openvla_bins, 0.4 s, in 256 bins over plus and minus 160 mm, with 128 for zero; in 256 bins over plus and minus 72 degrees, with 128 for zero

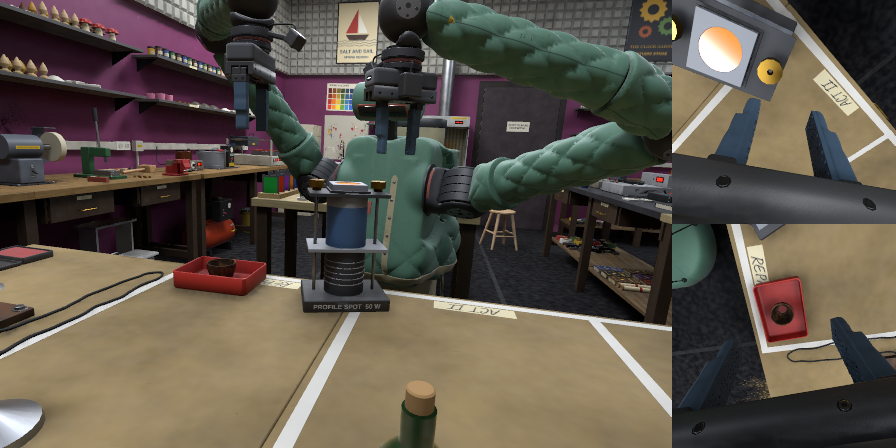R -146 -177 704, -3 98 19, -17 19 -97, 80. L 102 -130 676, -5 98 19, 95 -1 30, 42. Base. Camera 280, 4 -98 -19

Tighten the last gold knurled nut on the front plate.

128 128 128 128 128 128 186 167 114 104 130 77 117 194 128 128 128
